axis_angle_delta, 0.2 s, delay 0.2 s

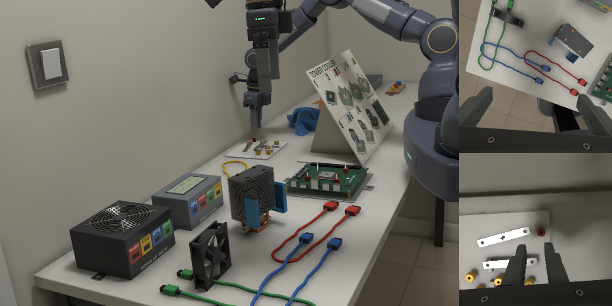R 601 -413 64, 12 -3 -99, -25 -97 0, 23. L 444 302 343, 0 0 -100, 0 -100 0, 110. Base. Camera 320 1186 500, 22 -93 -31, -98 -20 -10

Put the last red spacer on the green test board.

right position: 0.4 -1.3 0.0; rotation: -0.25 -0.96 0.12 1.0
left position: 0.0 0.0 0.0
base: 0.0 0.0 0.0
